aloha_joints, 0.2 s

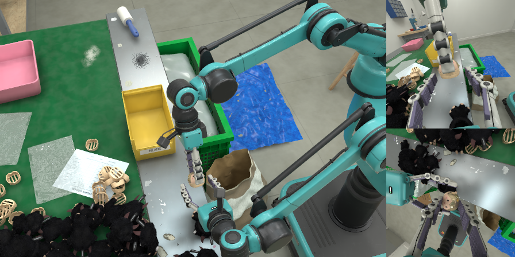R joints -11 61 103 20 88 4, 741 43 177, -4 34 -94, 10 -93 -34, 41. L joints 10 71 128 71 94 89, 739 65 143, 10 -94 -33, -99 -10 1, 72. Torso joints 124. Camera 896 653 1132, -15 -62 -77, -97 26 -1
[0.182, 1.246, 2.237, 1.231, 1.644, 1.547, 0.62, -0.185, 1.065, 1.791, 0.348, 1.542, 0.072, 0.35, 0.124]

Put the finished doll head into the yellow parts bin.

[0.182, 1.245, 2.238, 1.231, 1.644, 1.547, 0.62, -0.174, 1.048, 1.768, 0.344, 1.545, 0.061, 0.27, 0.124]
